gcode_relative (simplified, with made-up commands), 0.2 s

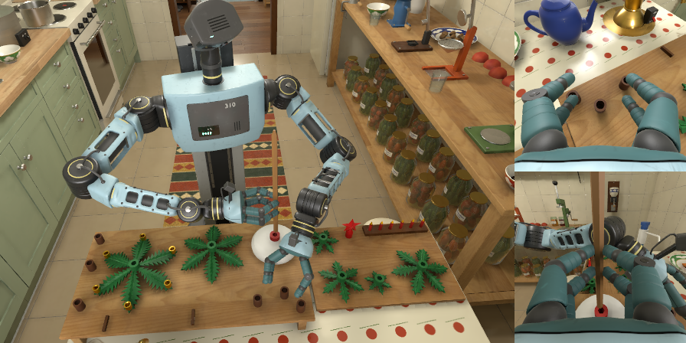R 477 74 245, 19 98 0, 98 -19 0, 7, tips 19 -13 130, 19 10 130, -19 10 130, -19 -13 131. L 649 50 136, 62 -54 -58, -66 -75 0, 69, tips 19 43 131, 19 -42 131, -19 -42 131, -19 42 131. Base. Camera 1089 -117 948, -72 18 -67, 26 97 -2

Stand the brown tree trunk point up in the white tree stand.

T1 G91 G1 X1.5 Y-1.1 Z0.0 A-0.2 B0.0 C5.6 S0.0
T2 G91 G1 X0.0 Y0.0 Z0.0 A0.0 B0.0 C0.0 S68.3
